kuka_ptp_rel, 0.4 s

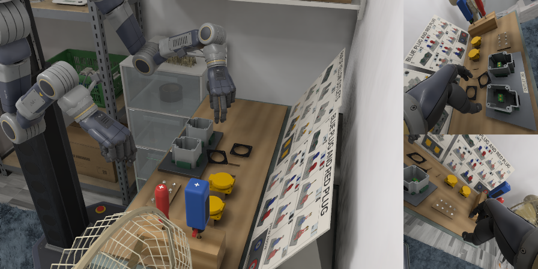R joints 12 -5 6 132 11 -91 -14, 369 -254 174, 0 0 -100, 100 -1 0, 26, tips 15 18 124, 15 75 125, 6 43 74, -10 41 66, -21 39 60. L joints 17 31 -28 86 41 -86 -41, 518 88 146, 0 0 -100, -51 86 0, 72, tips 15 -3 124, 24 -90 125, 6 -90 125, -10 -40 66, -21 -39 59. Torso joints 658. Base. Camera 806 -897 743, -27 79 -55, 95 31 -1

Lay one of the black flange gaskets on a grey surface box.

R: GRIP(26.2)
L: PTP_REL {A1 -3.10, A2 -0.61, A3 0.78, A4 0.47, A5 -10.26, A6 5.92, A7 16.38}
L: GRIP(72.2)
